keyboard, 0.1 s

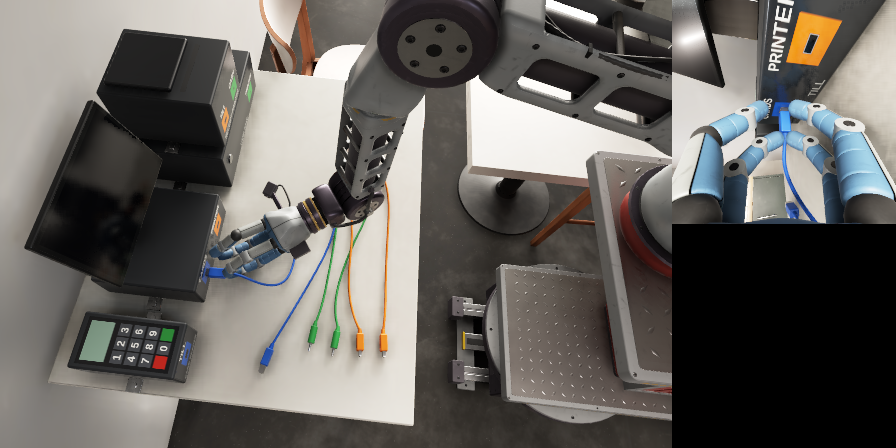R -157 715 250, -87 21 -45, 12 97 22, 20, tips 18 -23 147, 18 13 146, -18 9 146, -18 -8 146. Camera 759, 4 91 41, 100 -4 0

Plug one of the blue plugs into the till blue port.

> a3
